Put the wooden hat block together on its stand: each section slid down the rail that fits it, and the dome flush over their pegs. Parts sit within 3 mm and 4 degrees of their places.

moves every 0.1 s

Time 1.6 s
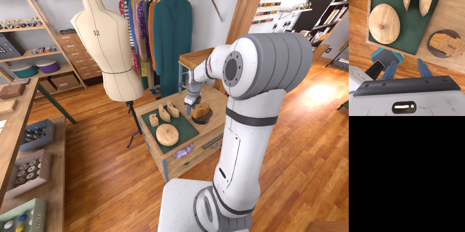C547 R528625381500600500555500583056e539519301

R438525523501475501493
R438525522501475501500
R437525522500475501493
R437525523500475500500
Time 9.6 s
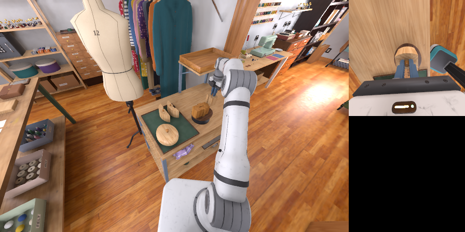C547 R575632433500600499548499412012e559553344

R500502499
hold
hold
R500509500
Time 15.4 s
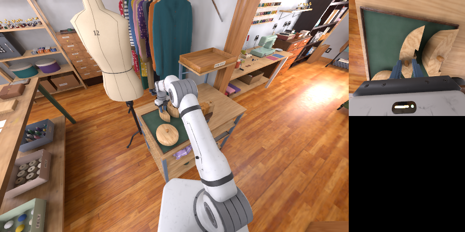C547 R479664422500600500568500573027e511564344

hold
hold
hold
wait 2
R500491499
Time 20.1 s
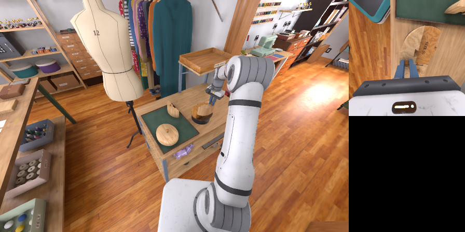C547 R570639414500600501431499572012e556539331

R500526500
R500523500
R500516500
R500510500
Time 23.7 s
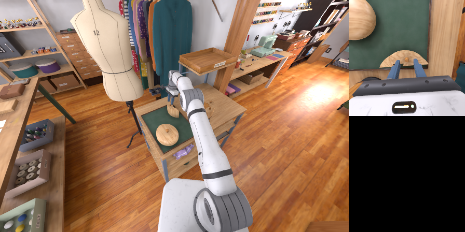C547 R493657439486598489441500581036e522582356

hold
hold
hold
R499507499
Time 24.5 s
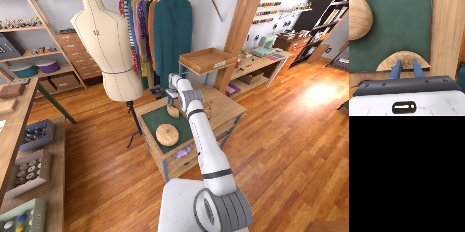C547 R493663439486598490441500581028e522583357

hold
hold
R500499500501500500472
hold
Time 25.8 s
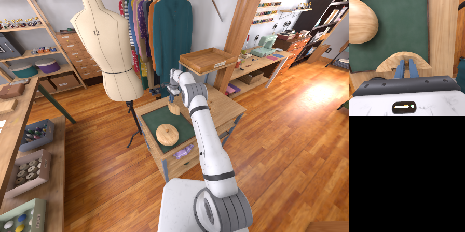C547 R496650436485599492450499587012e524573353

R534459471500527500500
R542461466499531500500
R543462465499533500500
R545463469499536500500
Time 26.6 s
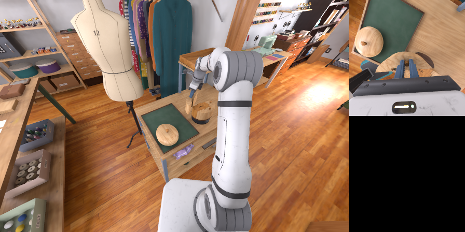C547 R534622418484598509549500587012e543533326

R550490531499536500500
R545496539500533500500
R539500540500528500500
R530505533501522499500
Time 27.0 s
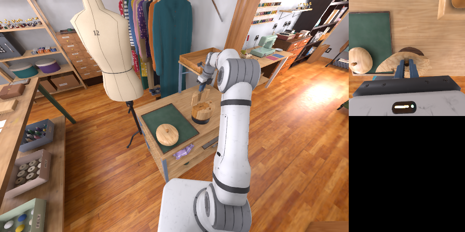C547 R552621434490598514582500557012e550541334

R522510525501516499500
R511513513501509500500
R504513504
R500508500500500500500
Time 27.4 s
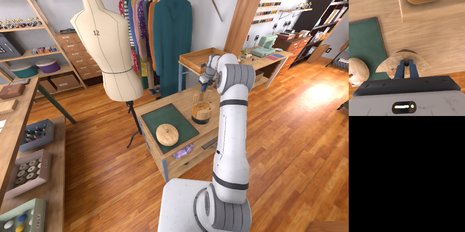C547 R556627439492598516588500547012e552547339

R499503499
hold
hold
hold
R500501500
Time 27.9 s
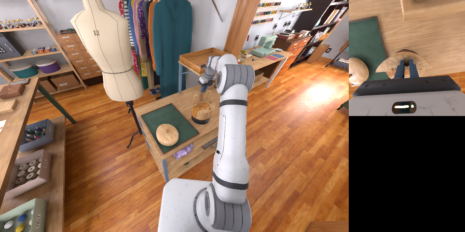C547 R556627439492598516588499548012e552547340

R499503500499499500500
R499505500
R499505500
R500505499
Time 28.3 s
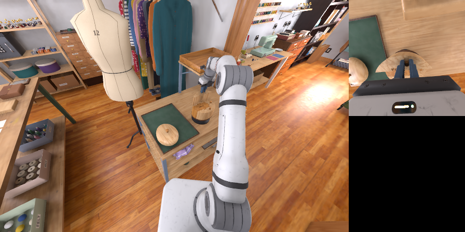C547 R556629439492599515587500549012e552548340

R500504499
R500505499
R500505499
R500503499
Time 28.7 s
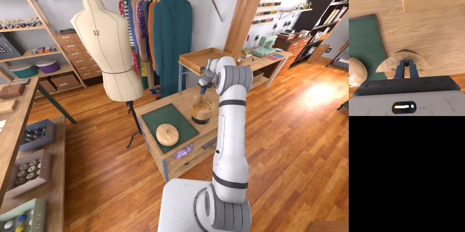C547 R556632439492599515587500549012e552549341

hold
hold
R500508499
R500518499
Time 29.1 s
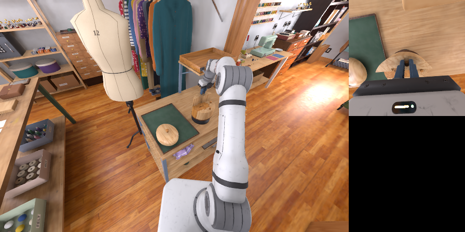C547 R556633439492599515587500549012e552549341

R500526500
R500527500500500501500
R500525499
R500522498
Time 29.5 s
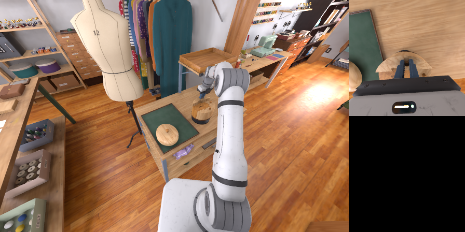C547 R556645439491598515587500549012e552553344

R500517499
R500510500
R500505500
R500501499
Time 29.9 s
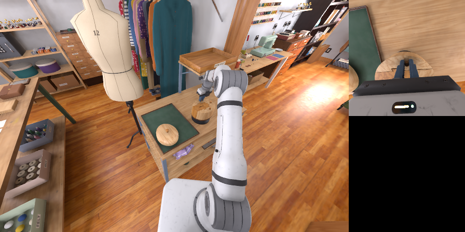C547 R556650439491598515587500549012e552554345

hold
hold
R500499500
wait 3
R500500500500500500514
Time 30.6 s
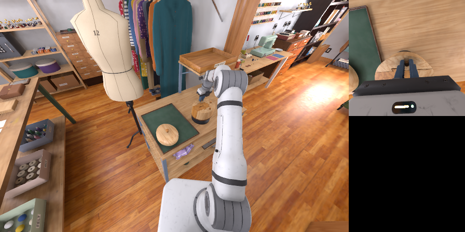C547 R556650439491598515587500549012e552554345

hold
hold
hold
R500496499500500500520
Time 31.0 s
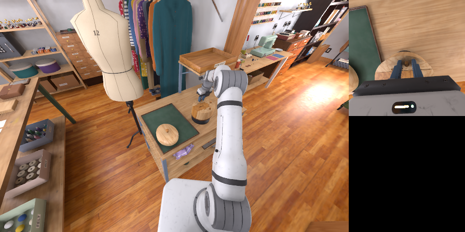C547 R556650439491598515587500549026e552554345

R499487498
R492482492500502499500
R479485479499504499500
R465493466498506499500
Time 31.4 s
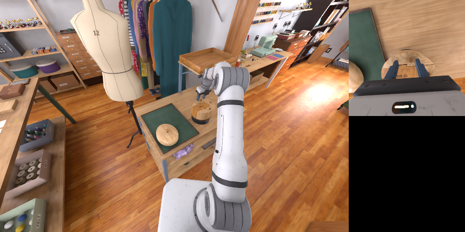C547 R554645436492599515588500547046e550549341

R457502458497508499500
R453508455496509499500
R452511454496509499500
R452511453496510499500
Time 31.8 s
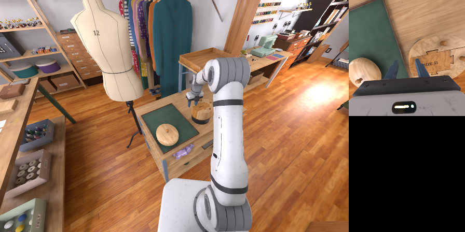C547 R536646419495599512593500536046e540538331

R452510453496510499500
R452510453496509499500
R452511453496509500500
R452511454496509500500
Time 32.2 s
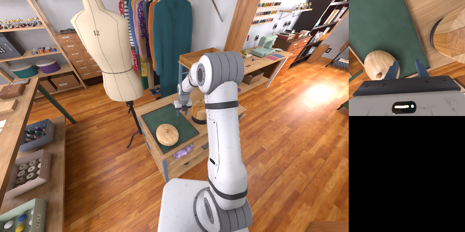C547 R514652396499600506598500521046e530533323

R453510455496509500500
R456510458496508500500
R462509463497507500500
R470509472498506500500
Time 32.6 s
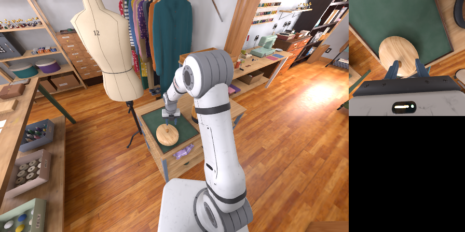C547 R496656379500600502600500509046e521531317

R481510482498504501500
R490510490
R496506496
hold
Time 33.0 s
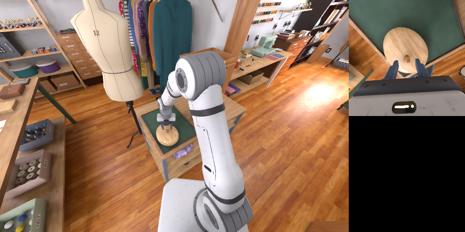C547 R490659373500600500600500506046e518531317

hold
hold
hold
R500508500
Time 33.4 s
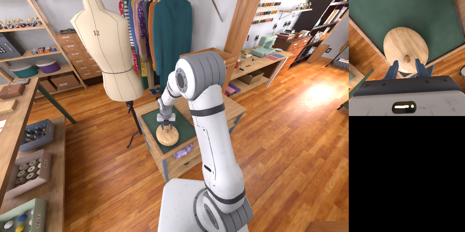C547 R490659373499600500600501506046e518531317

R500517500500500499492
R500520501
R500517501500500500500
R501510500
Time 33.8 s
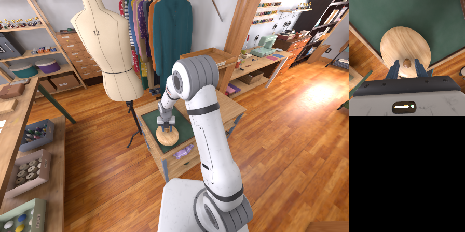C547 R490667373500600500600500506038e516535321

hold
hold
R500500500500500500462
R500500500
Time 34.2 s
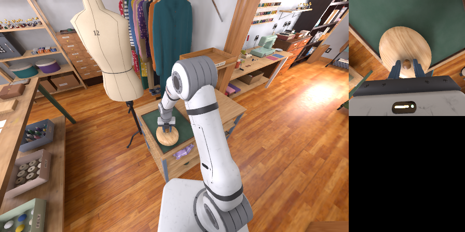C547 R490668373500600500600500506029e515536322

hold
hold
hold
hold
R500490500
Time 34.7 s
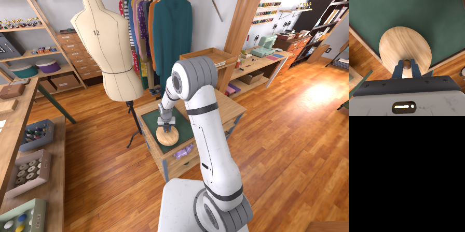C547 R490668373500600500600500506021e515536322

R501479500500501500500
R506465504500505500500
R513456509500509500500
R526453519500517500500
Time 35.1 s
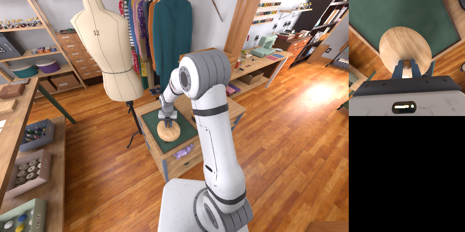C547 R494653376500600499600500496021e520530316

R537455526501524500500
R544457530501529500500
R545459532501530500500
R547462534500532500500
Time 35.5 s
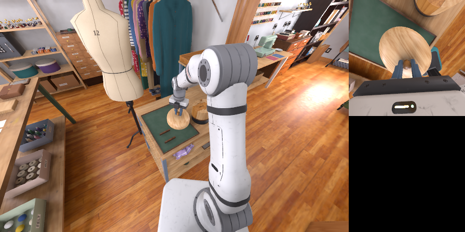C547 R512636389500600500590500456021e530526313

R549466535500533500500
R552471537500534500500
R553477538501535500500
R555485539501536500500
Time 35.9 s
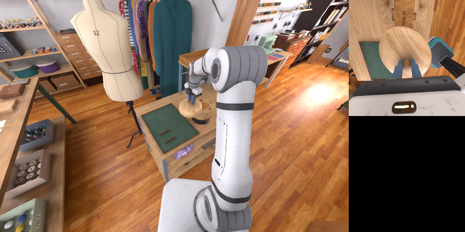C547 R531626403500600499562500421021e539528319

R555491538501536499500
R552496536500534499500
R546499533501531500500
R537505527501525500500
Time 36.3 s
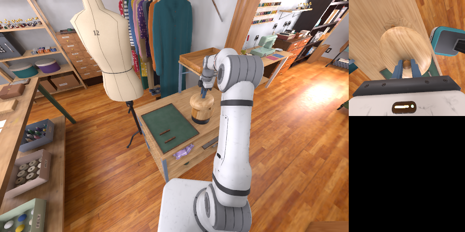C547 R554624420500600500512500401021e547537330

R528509519501519500500
R515513510500510499500
R504513503
R499508500500500500500
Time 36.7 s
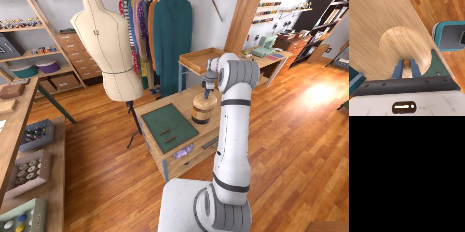C547 R560630424500600499499499400021e551543335

hold
hold
hold
hold
R500500499501501500500
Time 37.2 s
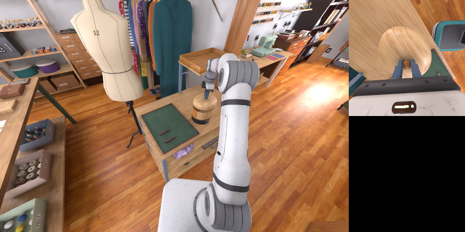C547 R560630424500600500499500400021e551543336

R500503499
R499504499
R499504499
R500504499
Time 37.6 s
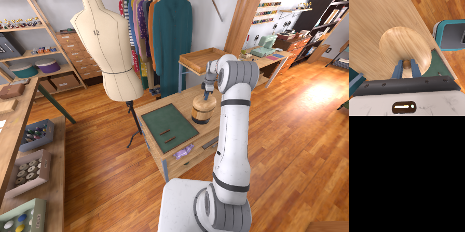C547 R559633424500600500498500400021e551543336

R500504499
R500504499
R500503499
R500501500
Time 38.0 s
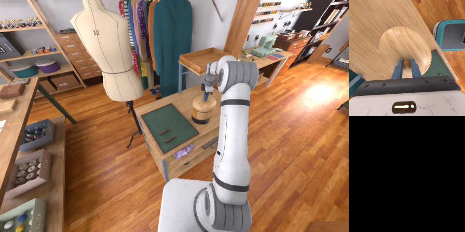C547 R559635423500600500498500400021e551543336

hold
hold
hold
R500503499
R500507499
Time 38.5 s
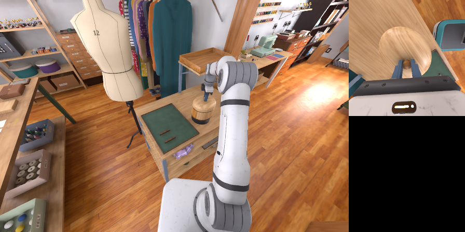C547 R559636424500600500498500400021e551544337

hold
R500501499
hold
hold
R500498500
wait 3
R500500499500500500513
hold
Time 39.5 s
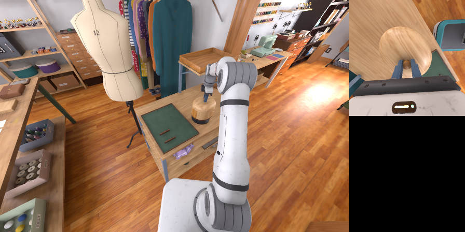C547 R559637424500600500498500400021e551544337

hold
hold
hold
hold
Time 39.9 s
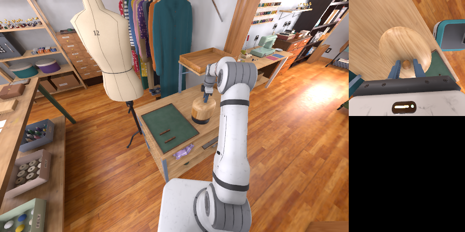C547 R559637424500600500498500400034e551544337

R500497500500500500526
R500490500
R500481500
R500471499
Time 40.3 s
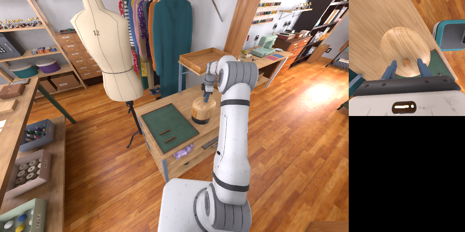C547 R559633424500600500498500400060e551543336

R500465499500501500500
R500464500
R500469500
R500476500
